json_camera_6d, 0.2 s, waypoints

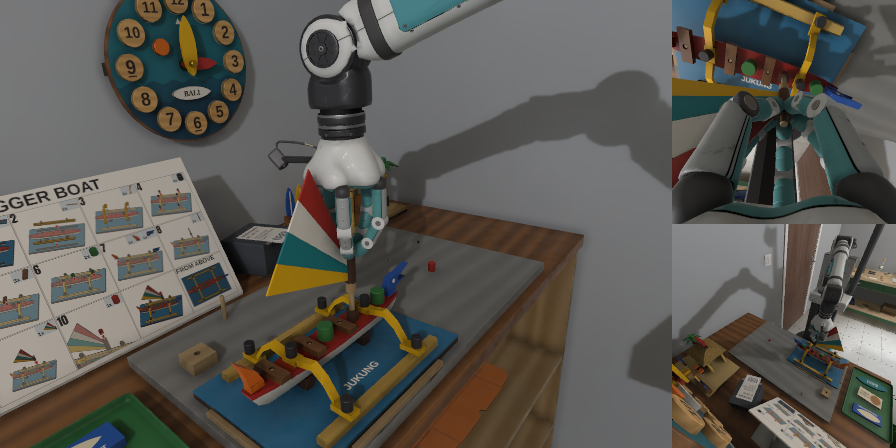R 18 29 613, 7 94 34, 97 -14 18, 10, tips 0 -13 146, 12 -4 147, 7 11 146, -7 10 146, -12 -4 145. Base. Camera 432, -6 -94 -35
{"arm": {"position": [0.018, 0.029, 0.613], "rotation": [-0.217, -0.322, 0.921, 0.974, -0.136, 0.182], "gripper": 0.010, "thumb": [0.000, -0.013, 0.146], "index": [0.012, -0.004, 0.147], "middle": [0.007, 0.011, 0.146], "ring": [-0.007, 0.010, 0.146], "little": [-0.012, -0.004, 0.145]}, "base": [0.000, 0.000, 0.000]}

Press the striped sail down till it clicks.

{"arm": {"position": [0.020, 0.041, 0.616], "rotation": [-0.217, -0.320, 0.922, 0.974, -0.138, 0.181], "gripper": 0.000, "thumb": [0.000, 0.000, 0.138], "index": [-0.008, 0.001, 0.134], "middle": [-0.002, -0.006, 0.134], "ring": [0.003, -0.005, 0.135], "little": [0.003, 0.003, 0.135]}, "base": [0.000, 0.000, 0.000]}
